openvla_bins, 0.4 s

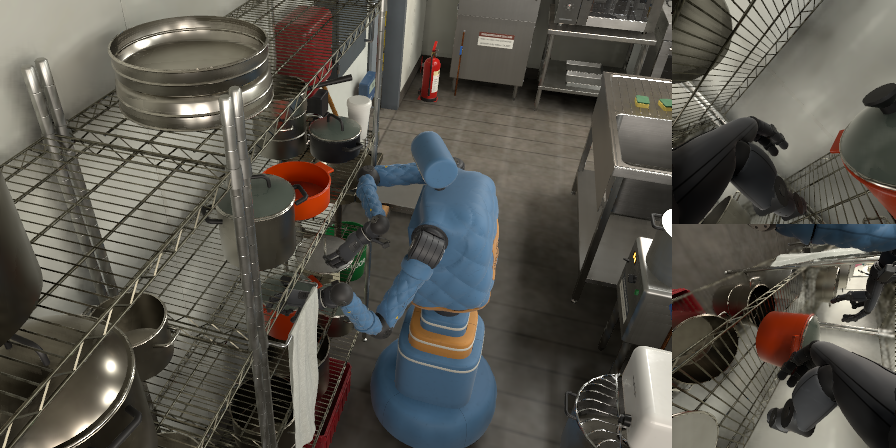R -4 123 2143, -61 20 76, -49 66 -57, 41, tips 16 18 123, 26 76 125, 6 76 125, -15 76 121. L -173 287 1859, -54 67 50, 84 49 25, 69, tips 17 -4 124, 27 -89 125, 6 -90 124, -13 -40 66. Camera 2314, 1 -80 -61

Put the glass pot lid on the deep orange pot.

128 128 128 128 128 128 110 128 128 128 128 128 128 128 128 128 128 128 128 129 131 119 130 121 129 184 128 128 128 128 128 128 128 128 128 128 128 128
